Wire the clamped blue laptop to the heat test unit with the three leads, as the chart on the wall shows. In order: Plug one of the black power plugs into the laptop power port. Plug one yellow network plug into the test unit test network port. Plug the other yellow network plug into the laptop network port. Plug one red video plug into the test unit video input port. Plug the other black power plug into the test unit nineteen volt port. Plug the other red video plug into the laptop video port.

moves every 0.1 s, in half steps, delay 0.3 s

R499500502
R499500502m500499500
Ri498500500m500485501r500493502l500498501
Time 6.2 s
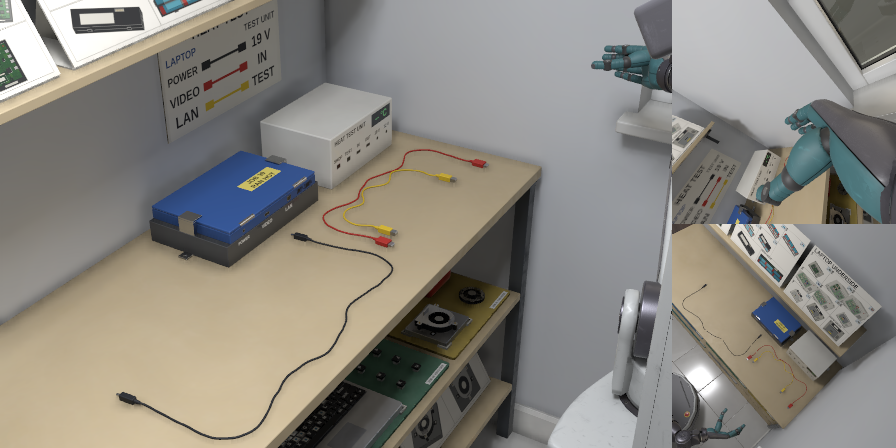C530 R627668694409511539541512591093t515490622i521603619m504605623r487605619l472601598e654671626

Ri496500500m500461494r500464501l501481507
Ri495500500m501443477r501442485l504457503
Rm502451466r503441464l509441481
Rm502472472r504464462l509454467
Rm501490485r503486474l506477471
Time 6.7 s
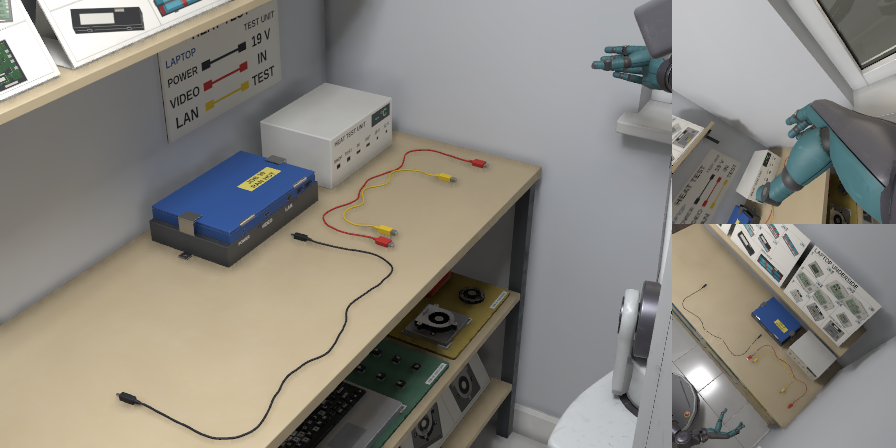C530 R627668694409511540541512591085t515490622i518603619m504576621r487581622l472589604e654671626

Rm501497494r501496489l503494489
Rr500499494l502498495
R480504497496498499500t500504500i500497501l501499497
R450512491491494499500t500508500i499494502
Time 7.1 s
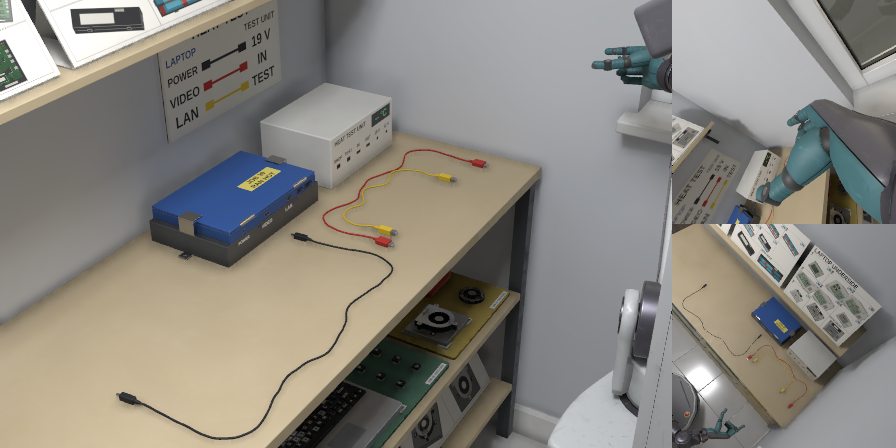C530 R627668694409511540541512591065t515490622i516603619m506537589r491532582l481534574e654671626

R422520485488492496500t500510500i499491502
R402526478484490495500t500510500i500490502
R390530474480488493500t500510500i500491502
R387532472480488493500t500511500i500495501
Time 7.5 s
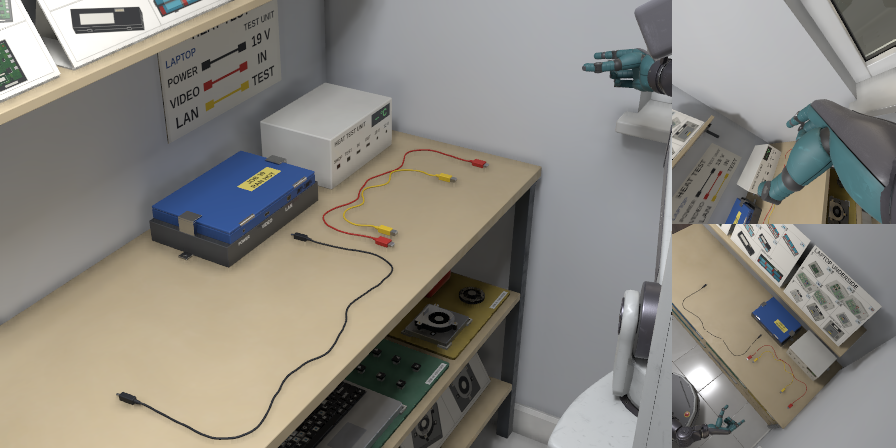C530 R620669692408513537538516591057t515496622i515599620m507536587r491532578l481532571e650671626

R387532472480488493500t500510500i500495501
R388532470480488493500t500507500i500493501
R389532469481488491500t500506500i500491501
R389534466481490489500t500504500i500489500
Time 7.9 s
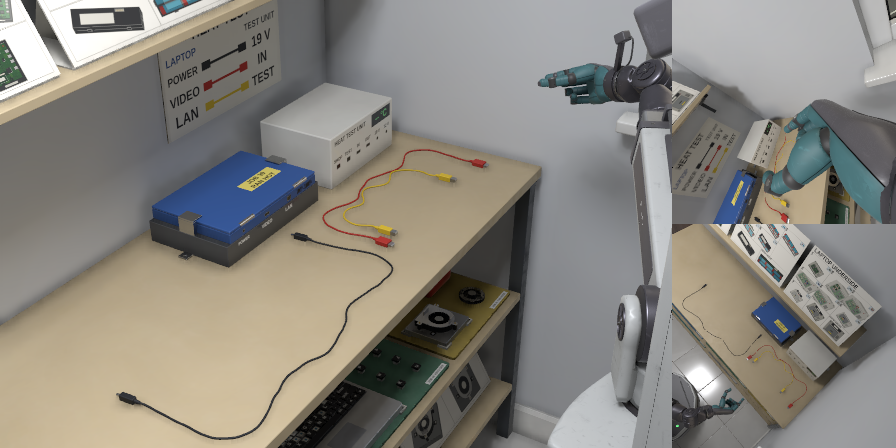C530 R597676686406522527532527591039t515509622i515589622m507536587r491532578l481532571e634671624

R391534463481490489500t500504500i500491500
R391534460483490490500t500505500i500498500
R390534457484490488500t500505500i500499500
R391534455482492487500t500499500i500498500
